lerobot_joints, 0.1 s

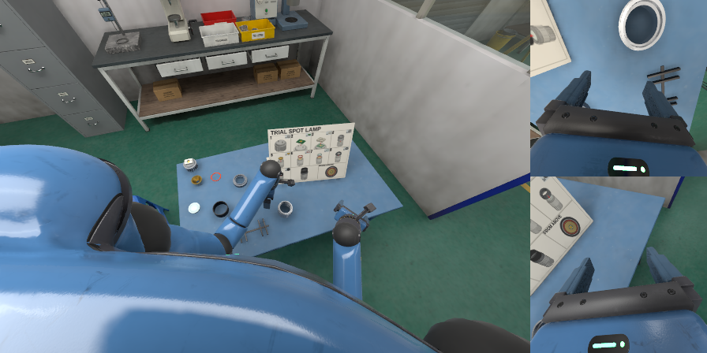R joints -12 -21 127 -29 -65 -143, 452 -237 160, 70 -30 -64, -39 -92 0, 94. L joints -16 4 106 -1 -111 113, 437 116 95, -1 1 -100, -99 -13 0, 93. Torso joints 788. Base. Camera 95 21 849, 50 16 -85, 31 -95 0
{"right_j1.pos": -11.9, "right_j2.pos": -21.1, "right_j3.pos": 127.4, "right_j4.pos": -28.8, "right_j5.pos": -65.0, "right_j6.pos": -142.8, "right_grip.pos": 100, "left_j1.pos": -16.0, "left_j2.pos": 4.1, "left_j3.pos": 106.3, "left_j4.pos": -0.7, "left_j5.pos": -110.9, "left_j6.pos": 113.5, "left_grip.pos": 98, "t1.pos": 787.8, "forward.pos": 0.0, "left.pos": 0.0, "turn_left.pos": 0.0}

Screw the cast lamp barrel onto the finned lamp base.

{"right_j1.pos": -11.9, "right_j2.pos": -21.1, "right_j3.pos": 127.4, "right_j4.pos": -28.8, "right_j5.pos": -65.0, "right_j6.pos": -142.8, "right_grip.pos": 100, "left_j1.pos": -22.2, "left_j2.pos": 4.6, "left_j3.pos": 104.0, "left_j4.pos": -0.2, "left_j5.pos": -108.8, "left_j6.pos": 117.3, "left_grip.pos": 98, "t1.pos": 787.8, "forward.pos": 0.0, "left.pos": 0.2, "turn_left.pos": 0.0}
